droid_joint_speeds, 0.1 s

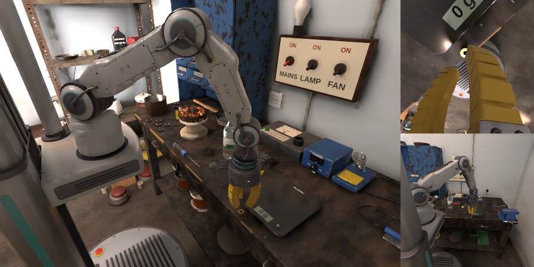R joints 46 57 100 23 -16, 363 -315 61, 0 0 -100, -50 -87 0, 23. Torso joints 501. Camera 16 -655 566, 46 74 -48, 84 -54 -4

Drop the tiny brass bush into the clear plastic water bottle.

[-0.01, 0.08, -0.02, -0.06, 0.01, 0.79, -0.001]
